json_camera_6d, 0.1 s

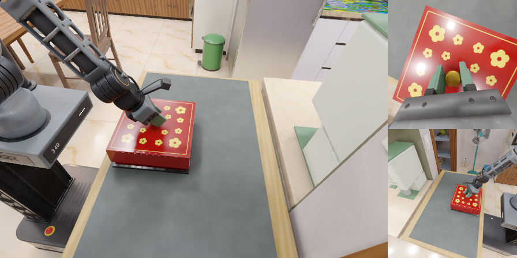R -115 -38 658, 46 37 81, 46 68 -57, 31. Camera 599, 5 -66 -75
{"arm": {"position": [-0.115, -0.038, 0.658], "rotation": [0.761, -0.634, -0.138, 0.460, 0.677, -0.574], "gripper": 0.031}}

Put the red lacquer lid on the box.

{"arm": {"position": [-0.116, -0.027, 0.670], "rotation": [0.761, -0.634, -0.138, 0.460, 0.677, -0.574], "gripper": 0.000}}
